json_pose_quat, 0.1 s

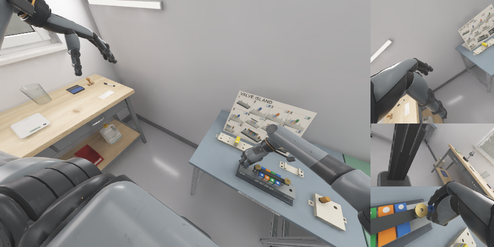R 544 -102 77, 0 0 -100, -68 73 0, 13, tips 15 33 123, 25 64 125, 6 61 124, -13 40 64. L 330 509 553, 0 0 -100, -100 0 0, 96, tips 17 13 122, 29 -106 123, 6 -107 125, -18 -107 121. Base. Camera 118 40 721, 58 35 -73, 51 -86 0
{"right": {"position": [0.544, -0.102, 0.077], "rotation": [0.001, -0.366, 0.930, -0.002], "gripper": 0.013, "thumb": [0.015, 0.033, 0.123], "index": [0.025, 0.064, 0.125], "middle": [0.006, 0.061, 0.124], "ring": [-0.013, 0.040, 0.064]}, "left": {"position": [0.330, 0.509, 0.553], "rotation": [0.000, 0.707, -0.707, 0.000], "gripper": 0.096, "thumb": [0.017, 0.013, 0.122], "index": [0.029, -0.106, 0.123], "middle": [0.006, -0.107, 0.125], "ring": [-0.018, -0.107, 0.121]}, "base": [0.000, 0.000, 0.000]}

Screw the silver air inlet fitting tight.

{"right": {"position": [0.542, -0.102, 0.076], "rotation": [0.002, -0.443, 0.896, -0.002], "gripper": 0.016, "thumb": [0.015, 0.032, 0.123], "index": [0.025, 0.066, 0.125], "ring": [-0.013, 0.040, 0.065]}, "left": {"position": [0.330, 0.509, 0.552]}}
